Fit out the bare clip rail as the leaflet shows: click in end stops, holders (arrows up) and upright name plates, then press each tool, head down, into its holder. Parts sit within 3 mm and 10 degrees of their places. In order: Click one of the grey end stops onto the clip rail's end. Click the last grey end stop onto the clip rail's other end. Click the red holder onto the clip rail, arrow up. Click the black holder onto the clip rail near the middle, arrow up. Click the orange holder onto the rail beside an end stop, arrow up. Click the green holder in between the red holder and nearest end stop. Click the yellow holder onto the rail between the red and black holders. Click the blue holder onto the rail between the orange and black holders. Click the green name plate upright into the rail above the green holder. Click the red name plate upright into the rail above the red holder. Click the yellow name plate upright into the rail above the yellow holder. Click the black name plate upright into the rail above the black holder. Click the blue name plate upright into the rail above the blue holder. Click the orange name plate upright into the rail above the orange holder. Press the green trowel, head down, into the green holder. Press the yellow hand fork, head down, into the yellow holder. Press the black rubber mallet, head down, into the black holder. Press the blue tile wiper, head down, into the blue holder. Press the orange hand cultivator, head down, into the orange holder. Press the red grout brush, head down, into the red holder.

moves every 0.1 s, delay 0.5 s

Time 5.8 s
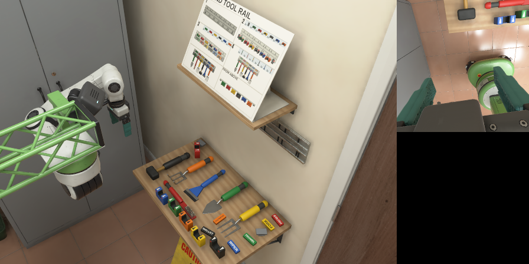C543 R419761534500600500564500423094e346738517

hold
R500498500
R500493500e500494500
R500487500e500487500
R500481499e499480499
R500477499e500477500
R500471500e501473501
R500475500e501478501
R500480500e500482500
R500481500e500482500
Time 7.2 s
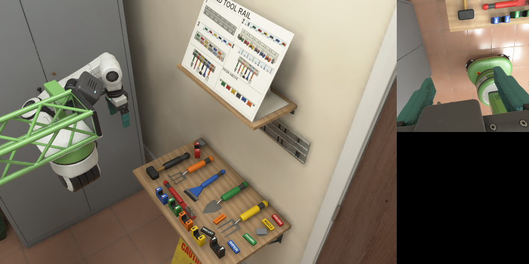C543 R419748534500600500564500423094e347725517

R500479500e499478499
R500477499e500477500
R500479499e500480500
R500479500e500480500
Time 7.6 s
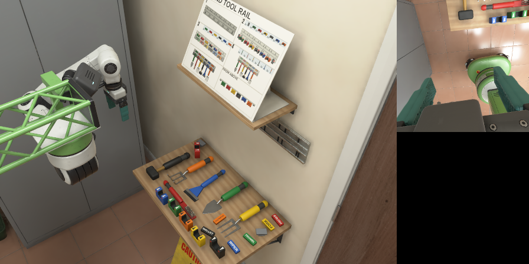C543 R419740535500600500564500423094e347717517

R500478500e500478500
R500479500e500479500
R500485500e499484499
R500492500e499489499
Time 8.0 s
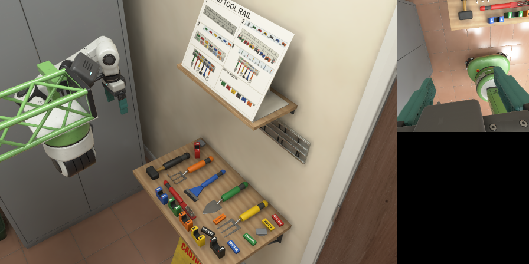C543 R419730534500600500564500423094e347707517

Re499495499
hold
hold
hold
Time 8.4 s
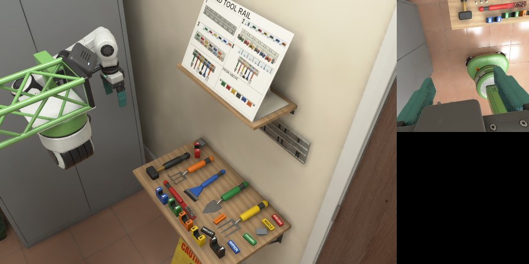C543 R419722534500600500564500423094e347699517

R503510502500502499500e498499498
R507523505501504498500e495501496
R510536508501506497500e493496494
R513544510501508496500
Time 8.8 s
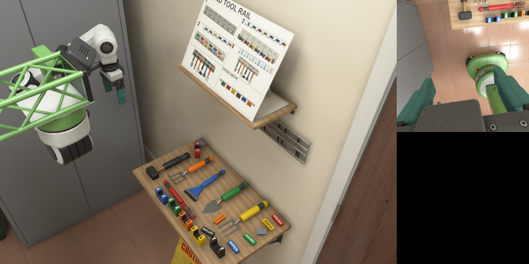C543 R419720535500600500564500423094e346696517

R513548511502509496500e497509497
R514550512502509496500e500515499
R513548512502508496500e504524500
R514549512502508496500e506533500
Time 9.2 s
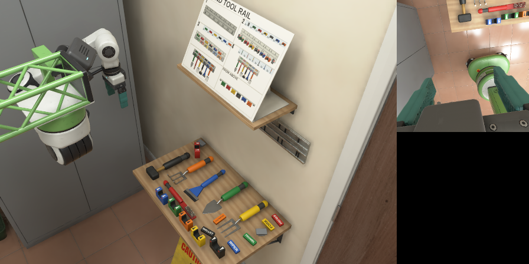C543 R422729536502600500560499420094e345696516

R514549511502508496500e507532499
R514549511503508496500e507538496
R514549511503509496500
R514549511503509496500
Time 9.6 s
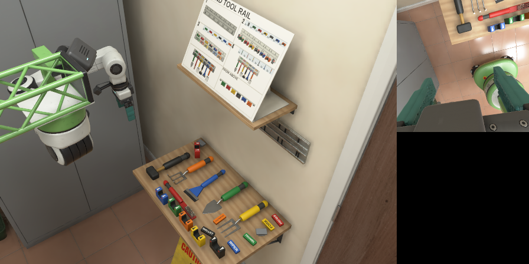C543 R427747541507600502550498414094e344700515

R514548512503508496500
R513547511503508496500
R510537508502506497500
R507524506502504498500
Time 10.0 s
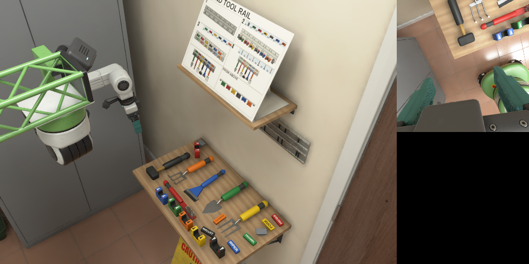C543 R433768545513599503540498408094e347714515

R503511503
hold
hold
hold
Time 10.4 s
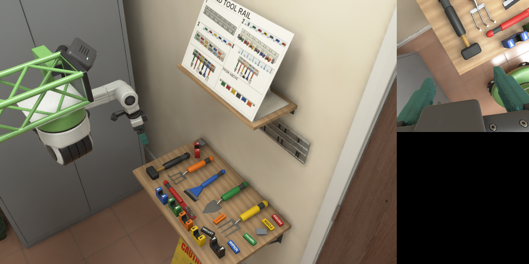C543 R439788550519598504528499404094e352728513

hold
hold
hold
R500499500
hold
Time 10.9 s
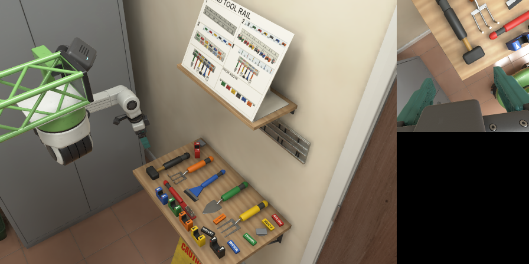C543 R440793551520598505526500403094e353731512

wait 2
B502500499
B507500498
B514500495
B520499492
B526499491
B531499489
B535499487
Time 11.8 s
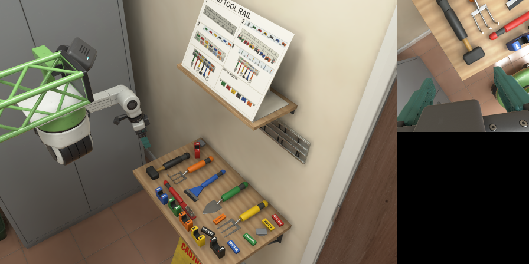C543 R441792551520598505525500403094e354731512

B537498487
B536498487
B535499487
B532499488
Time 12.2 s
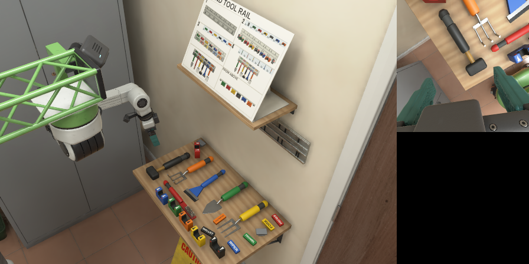C543 R452792555520598505523500403094e363731517

B528499490
B522499492
B515500494
B507500497
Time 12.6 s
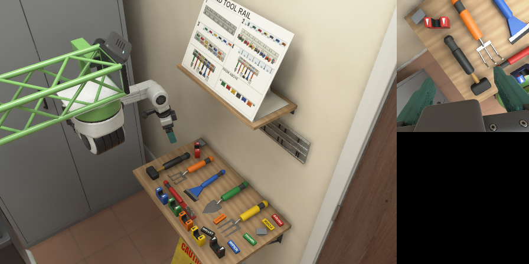C543 R474792560521598504519500402094e385731527

hold
hold
hold
hold
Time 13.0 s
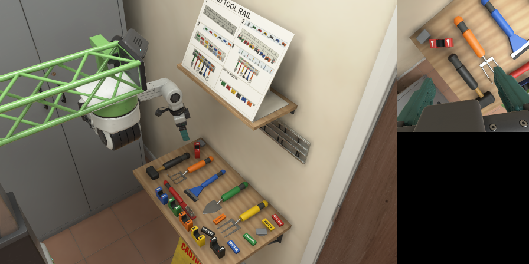C543 R485793562520598503516500401094e394731531

hold
R501497508500497500466
R503498518500493500500
R508510528501489500500
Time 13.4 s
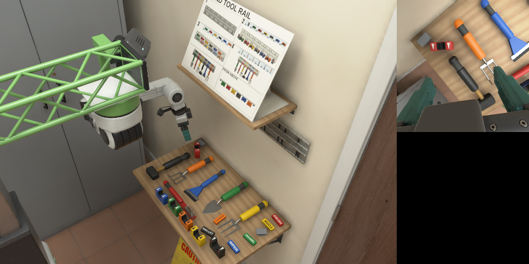C543 R486793563521598503516500401094e397731532

R513525534501486499500
R515535536501484499500
R515539535501483499500
R515541533502483498500e531515504
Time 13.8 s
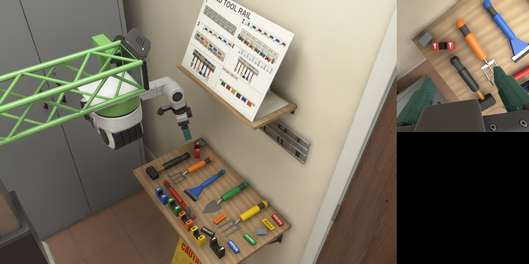C543 R487792565521598504519500402094e397731533

R515541531502483498500
R514543528502483498500
R513544525501485498500
R510536517501489499500
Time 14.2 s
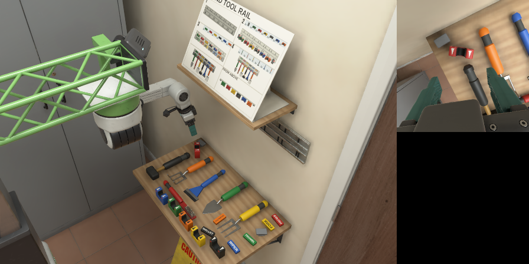C543 R492803579520598508539500408069e406735535

R506525509501494499500
R503512504
R500504502501499500500
hold
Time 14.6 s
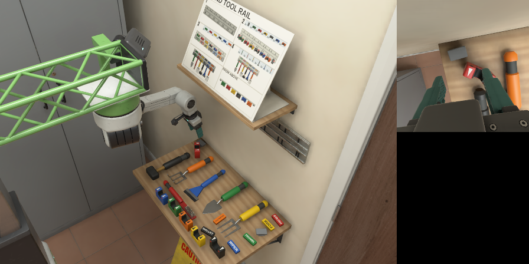C543 R498820591520597514560500420060e420742536

hold
hold
hold
hold
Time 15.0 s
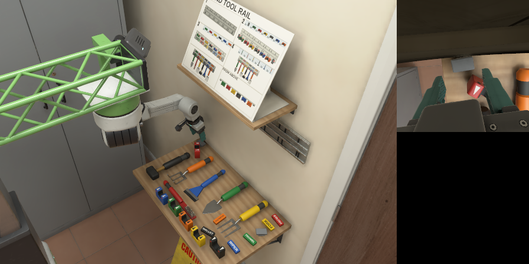C543 R501829595520597516566499425060e429746535

R501500500
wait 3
R503509501
R506520503
R507527504
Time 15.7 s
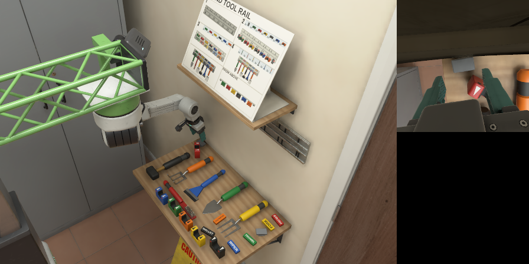C543 R501830595519597517566500425060e429746535

R505527505
R504521504501500499500
R503514502
hold
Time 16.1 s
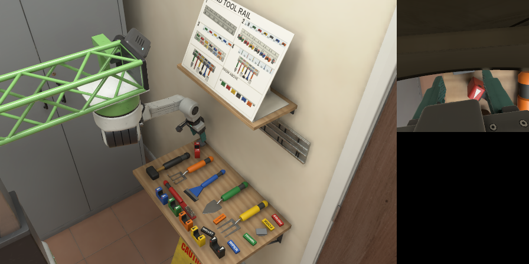C543 R502834596519597517566500425060e433747535

R500501501
hold
hold
R500500500500500500460
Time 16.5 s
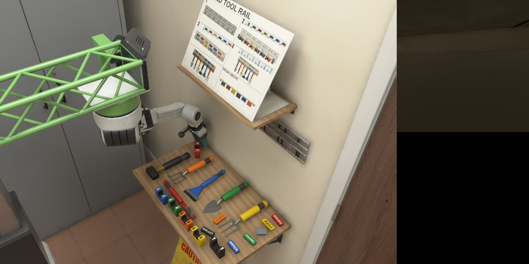C543 R504842597520597517566499425060e440749533

R500500500500500500460
R500500500500500500460
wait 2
R500499499500500500460
R500499499500500500460
R500499500500500500490
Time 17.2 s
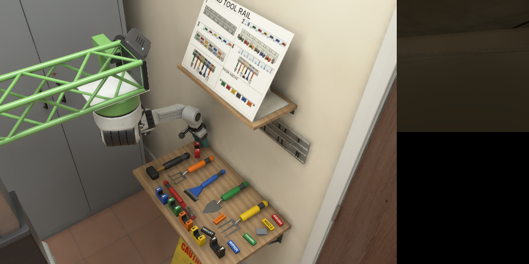C543 R504843597520596517566500425060e442750533

R500498500500500500490
R499489499500500500490
R497477498501499500500e478493505
R496464499504491495500e461494502
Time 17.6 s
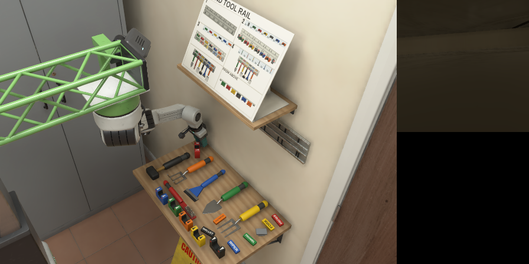C543 R504843597520596517566500425045e442750533

R495457498506483489500e449499494
R495454497508479484500e448506485
R494455497508478482500e454510478
R494457497508478480500e461515472
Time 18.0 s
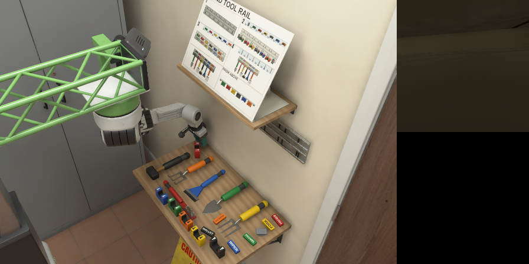C543 R504840597520596518566500425045e440749533

R494458498507478479500
R494458498506479478500
R493459498506480477500
R493460497506482476500
